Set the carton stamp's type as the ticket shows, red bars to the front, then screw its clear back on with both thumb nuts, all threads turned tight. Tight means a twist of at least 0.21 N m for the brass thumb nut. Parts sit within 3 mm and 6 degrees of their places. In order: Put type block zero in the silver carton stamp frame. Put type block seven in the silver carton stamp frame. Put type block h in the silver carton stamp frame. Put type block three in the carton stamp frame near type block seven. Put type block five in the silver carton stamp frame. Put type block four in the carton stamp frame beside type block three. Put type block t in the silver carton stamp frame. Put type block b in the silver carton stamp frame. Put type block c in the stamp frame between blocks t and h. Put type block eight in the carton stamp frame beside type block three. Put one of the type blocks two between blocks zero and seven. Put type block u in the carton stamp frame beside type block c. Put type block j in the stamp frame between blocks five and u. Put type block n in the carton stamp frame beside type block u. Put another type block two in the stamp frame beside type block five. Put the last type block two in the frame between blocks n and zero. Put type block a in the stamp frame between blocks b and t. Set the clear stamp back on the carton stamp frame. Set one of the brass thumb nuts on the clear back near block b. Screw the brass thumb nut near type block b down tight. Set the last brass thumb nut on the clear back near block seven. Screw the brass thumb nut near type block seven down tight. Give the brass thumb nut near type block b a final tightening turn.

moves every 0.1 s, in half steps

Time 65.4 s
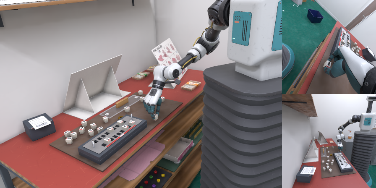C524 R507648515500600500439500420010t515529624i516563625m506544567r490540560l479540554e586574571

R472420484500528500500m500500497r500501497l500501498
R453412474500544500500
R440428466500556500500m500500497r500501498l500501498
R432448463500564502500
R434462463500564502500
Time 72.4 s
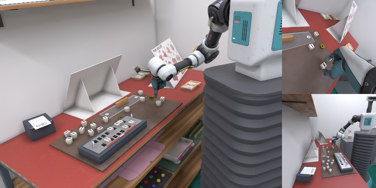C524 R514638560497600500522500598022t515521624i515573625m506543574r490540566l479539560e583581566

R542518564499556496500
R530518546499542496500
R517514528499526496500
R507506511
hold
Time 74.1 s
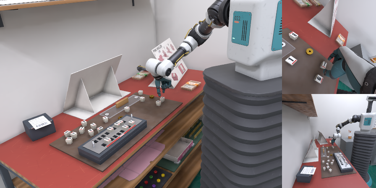C524 R521643571500600500551500586022t515521624i515573625m506543574r490540566l479539560e577565577

R500536502
R500532500502498500500t500505500i500495500
R500524498i500490500
R500514496i500493500
R500506498t500504500i500495500
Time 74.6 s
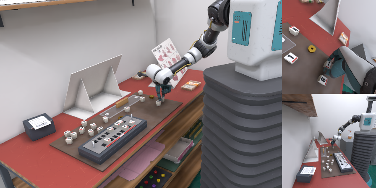C524 R521651572500600500550500586014t515526624i515565625m506543574r490540566l479539560e582579568

Rt500504500i500497500
R498498498t500504500i500499500
Rt500502499i500496499
Rt500507498i501491497m500500498r500500498l500500498
Rt501512497i502485496m500500497r500500497l501500497
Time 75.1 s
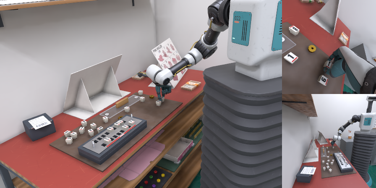C524 R521652572500600500550500586011t515528624i515564625m506543574r490540566l478539559e583579567

Rt501513497i502486496m500500497
Rt501514496m500500497r500500497l501501497
Ri502487496m500500497r500500497
R500488498m500500497l501500498
R500470498i502486496m500500497r500500497l500500498
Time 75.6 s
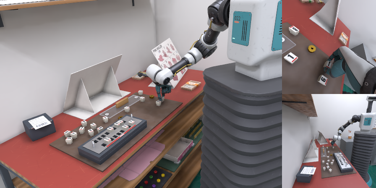C524 R521650572500600500550500586010t515528624i515563625m506543569r490540561l479540555e582579568

R490450487500490500500
R472432462498474502500m500500497r500501497l500500498
R454430434498454502500
R435438409496434501500m500500497r500501498l500501498
R424450396496428503500
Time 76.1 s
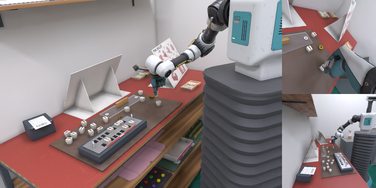C524 R510635558499600497515503599010t515529624i515563625m507544565r490541557l479540552e580577569

R421458393496426503500
R421466391496430501500m500501499r500501499l500501499
R421472393498434502500
R419476389498438502500
R419482389500444502500m500501499r499502499
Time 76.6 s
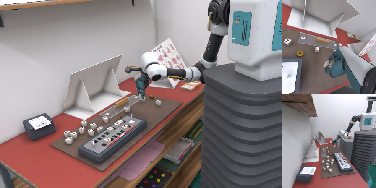C524 R489627531500600493458506590010t515529624i515563625m507545563r490542556l478541551e574603536

R419488389500452502500
R419492387500458502500
R421498387502462502500
R423504390502468502500
R423510390504472502500
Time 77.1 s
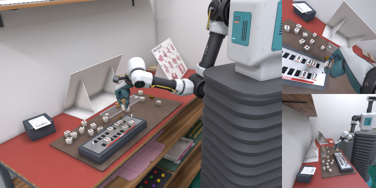C524 R468627502502600495430505571011t515529624i515563625m507545562r490543556l478541551e560607502

R423514392504478502500
R425520392504482502500
R428528396503486504500
R441538410503490504500
R456550434504494502500
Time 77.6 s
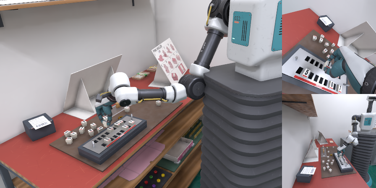C524 R449634477501600500420501560011t515529624i515563625m507545562r490543556l478541551e548599481

R475548461502496502500
R490532481
R499512494
hold
hold
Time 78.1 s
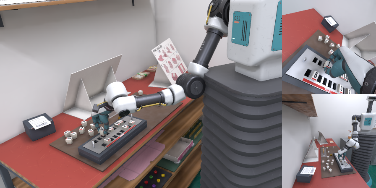C524 R447640474500600500419500559011t515529624i515563625m507545562r490543556l478541551e545596478

hold
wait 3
R504498500
R506496501
R504496500
hold
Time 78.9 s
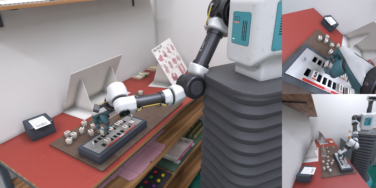C524 R447641474500600500419500559011t515529624i515563625m507545562r490543556l478541551e546597478

hold
hold
R500500500
R500504502498500498500
R500508502
R502506500
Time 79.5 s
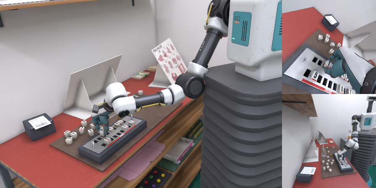C524 R447642474501600499419501559011t515529624i515563625m507545562r490543556l478541551e545596479

R502508498
R504508499
R504510500
R502508500t501511497i502489496
R502504500t501504499i501496499
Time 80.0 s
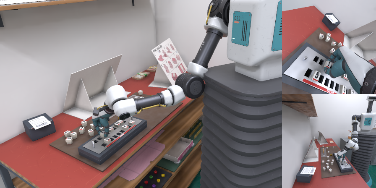C524 R446645474501600499419501559011t515528624i515563625m507545562r490543556l478541551e545596479

Rt500499500i500501500
Rt500498500i500504500
Rt499496500i499506500
Rt500497500
hold
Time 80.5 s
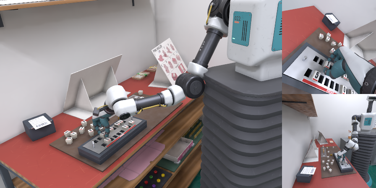C524 R447645474501600499419501559018t515523624i515567625m507545562r490543556l478541551e545596479

Rt500501500i500504501
Rt500501500
Ri500504501
hold
Ri499504501
hold
R502500498
R502492498
R502474498
R505460511500504500500i500501500m500499503r500499502l500499501
R514464536500512500500i501499499m500499506r501496503l501498505
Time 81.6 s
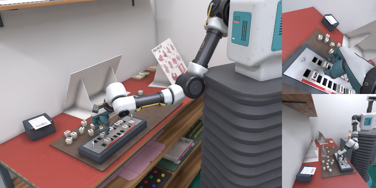C524 R447641475501600499420501560019t515524624i514571626m507545563r490543556l478541551e545597479

R525478570500524500500r500499505l500499504
R534486601500534500500m500500506r500499503l501498504
R539490620500538500500m500500506r500501505l501499504
R541492624500540500500r500499505l501499504
R541492626502542500500l500501503
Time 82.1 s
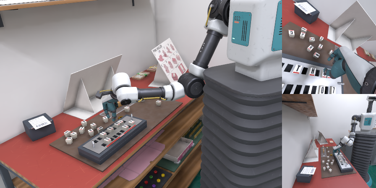C524 R455638500500600498440502580018t515524624i515570625m507544573r490541563l479539558e549602494

R541494624502542498500m500500502r500500502l500500501
R541494624502542498500r500500501l500500501
R541496624500542500500r500500501
R541498624500542500500
R541498624502542498500
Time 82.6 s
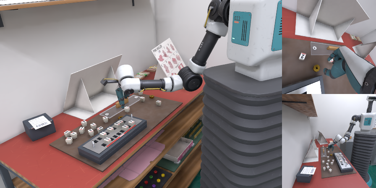C524 R466638533500600498474502597018t515524624i515570625m507544574r490540566l478539560e552602518

R541498624502542498500
R541498624502542500500
R541500624502540500500
R541500624500540498500
R541502624500542498500
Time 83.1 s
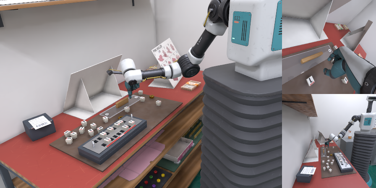C524 R476639566500600499511501599018t515524624i515570625m507544575r490540566l478539560e555593544

R539502622502542500500
R539504620502540500500
R538504618500538500500
R532506601500534500500
R525508574502526498500
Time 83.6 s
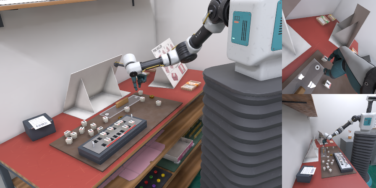C524 R486641596499600499545501589018t515524624i515570625m507544575r490540566l478539560e555581560

R517508542502516498500
R508502517
R503498504
hold
hold
hold
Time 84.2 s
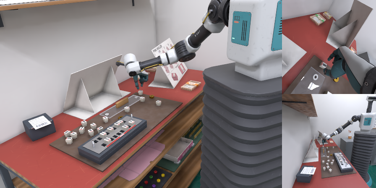C524 R488643603500600500551500586018t515524624i515570625m507544575r490540566l478539560e554580560

hold
hold
R500496496
hold
R500496496
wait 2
